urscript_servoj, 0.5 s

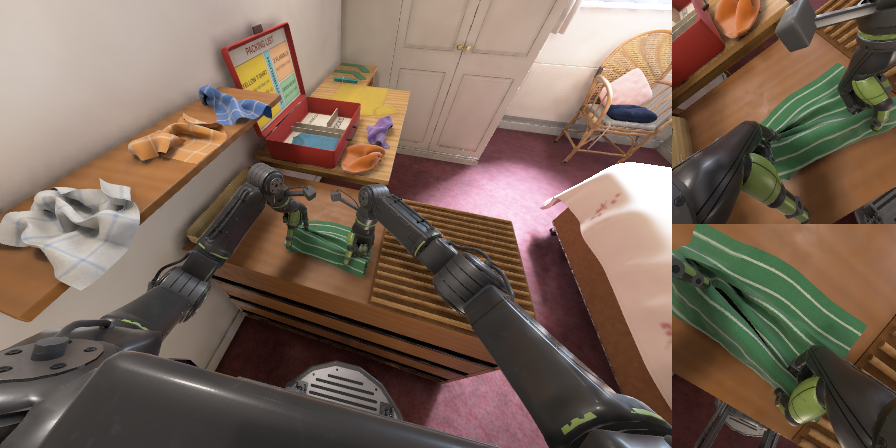R joints 58 -5 -61 43 63 -94 50, 444 56 716, -81 18 -56, 57 -3 -82, 0, tips 18 40 119, 18 55 121, 6 45 62, -10 43 56, -22 42 51. L joints 33 28 -23 95 41 -99 21, 479 216 766, -41 -8 -91, -91 13 40, 72, tips 15 12 123, 15 -106 124, 6 -44 74, -10 -41 66, -22 -39 60. Torso joints 351. Base. Head 12 50. Camera 98 18 1315, 63 13 -77, 21 -98 0
servoj([1.0061, -0.0891, -1.0638, 0.7534, 1.1019, -1.6361, 0.8708]) # right
rq_move(255) # right
set_thumb([0.018, 0.040, 0.119]) # right
set_index([0.018, 0.055, 0.121]) # right
set_middle([0.006, 0.045, 0.062]) # right
set_ring([-0.010, 0.043, 0.056]) # right
set_little([-0.022, 0.042, 0.051]) # right
servoj([0.5711, 0.4868, -0.3955, 1.6520, 0.7167, -1.7274, 0.3650]) # left
rq_move(63) # left
set_thumb([0.015, 0.012, 0.123]) # left
set_index([0.015, -0.106, 0.124]) # left
set_middle([0.006, -0.044, 0.074]) # left
set_ring([-0.010, -0.041, 0.066]) # left
set_little([-0.022, -0.039, 0.060]) # left
set_torso([0.351])
set_base([0.000, 0.000, 0.0000])
set_head([0.2083, 0.8722])

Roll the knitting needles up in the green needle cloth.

set_thumb([0.018, 0.042, 0.119]) # right
set_index([0.018, 0.052, 0.120]) # right
set_middle([0.006, 0.045, 0.063]) # right
set_ring([-0.011, 0.043, 0.056]) # right
set_little([-0.021, 0.041, 0.052]) # right
servoj([0.3855, 0.5525, -0.3184, 1.8755, 0.6494, -1.5087, 0.3764]) # left
set_little([-0.021, -0.039, 0.060]) # left
set_base([0.000, 0.000, -0.0002])
set_head([0.2061, 0.8725])
